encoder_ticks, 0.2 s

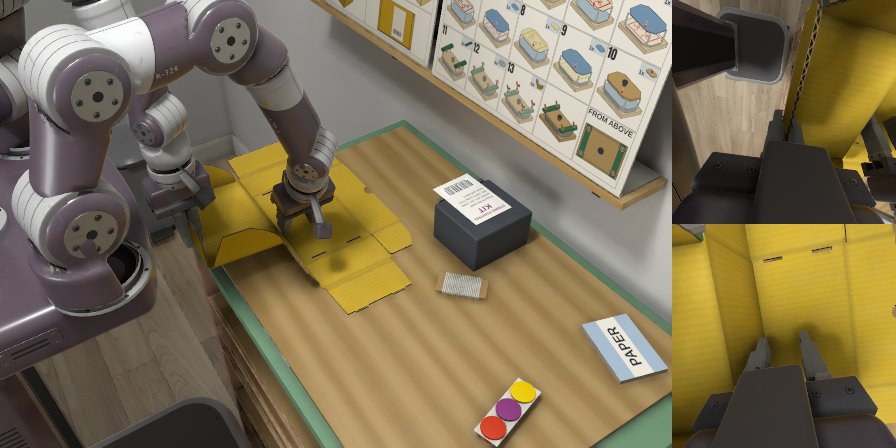R joints -9 21 57 82 59 29 -136, 405 -42 37, 1 42 -91, 100 -1 1, 43. L joints -55 14 33 120 -1 14 145, 218 -35 94, 0 0 -100, 100 -2 0, 7. Torso joints 751. Base. Camera 43 -857 814, 35 66 -67, 85 -52 -6
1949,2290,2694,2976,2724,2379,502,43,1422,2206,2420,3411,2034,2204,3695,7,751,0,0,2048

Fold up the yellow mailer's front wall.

1950,2306,2705,2957,2735,2375,489,43,1425,2206,2421,3409,2048,2203,3686,0,751,0,0,2048
